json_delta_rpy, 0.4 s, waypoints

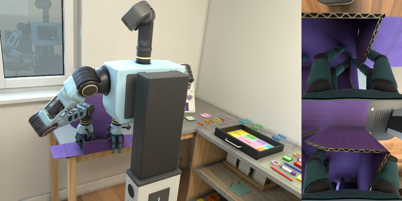R 338 -9 795, 3 14 -99, -100 6 -2, 112, tips 18 -66 131, 19 66 131, -19 66 131, -19 -66 131. L 402 134 804, 13 -1 -99, 7 100 0, 27, tips 19 21 131, 19 -23 131, -19 -7 129, -19 8 129. Base. Camera -884 557 1542, 79 -52 -32, -52 -85 9

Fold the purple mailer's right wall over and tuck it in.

{"right": {"position": {"x": -1.5, "y": -0.5, "z": -4.1}, "rotation": {"roll": 0.3, "pitch": 0.9, "yaw": 0.2}, "grip": 0.90, "thumb": {"thumb_x": 1.0, "thumb_y": 8.0, "thumb_z": 3.0}, "index": {"index_x": 0.0, "index_y": -0.7, "index_z": 0.4}, "middle": {"middle_x": 0.0, "middle_y": 0.1, "middle_z": 0.0}, "ring": {"ring_x": 0.0, "ring_y": -0.2, "ring_z": -0.2}}, "left": {"position": {"x": 0.1, "y": -0.8, "z": -1.5}, "rotation": {"roll": -0.1, "pitch": 0.3, "yaw": -0.2}, "grip": 0.00, "thumb": {"thumb_x": 0.0, "thumb_y": -19.3, "thumb_z": -3.1}, "index": {"index_x": 0.0, "index_y": 18.1, "index_z": -4.4}, "middle": {"middle_x": 0.0, "middle_y": 10.9, "middle_z": -5.1}, "ring": {"ring_x": 0.0, "ring_y": -10.5, "ring_z": -4.6}}}
